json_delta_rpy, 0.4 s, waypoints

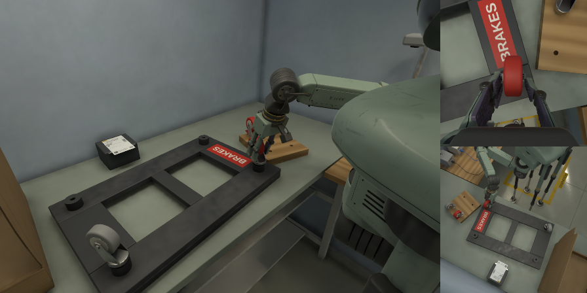R 612 37 104, 31 5 -95, 17 -99 0, 44. Base. Camera 18 380 511, 82 -29 -50, -34 -94 -1

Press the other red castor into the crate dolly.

{"arm": {"position": {"x": 15.6, "y": -7.7, "z": 84.0}, "rotation": {"roll": 0.0, "pitch": -0.1, "yaw": -0.2}, "grip": 0.52}, "base": {"forward": -0.2, "left": 0.0, "turn_left": 0.0}}
